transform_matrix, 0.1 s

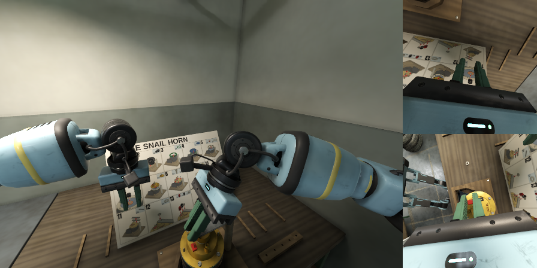R 440 20 163, -20 48 -85, 92 40 1, 14. L 537 198 139, -1 1 -100, -39 92 1, 23. Base. Camera 219 0 466, 94 0 -34, 0 -100 0
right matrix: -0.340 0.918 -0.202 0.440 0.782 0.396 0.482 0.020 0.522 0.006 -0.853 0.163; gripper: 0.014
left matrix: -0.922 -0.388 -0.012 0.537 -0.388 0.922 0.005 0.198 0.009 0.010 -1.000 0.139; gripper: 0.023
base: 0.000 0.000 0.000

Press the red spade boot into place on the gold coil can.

right matrix: -0.340 0.918 -0.202 0.440 0.782 0.396 0.482 0.020 0.522 0.006 -0.853 0.153; gripper: 0.000
left matrix: -0.922 -0.388 -0.012 0.537 -0.388 0.922 0.006 0.198 0.009 0.010 -1.000 0.139
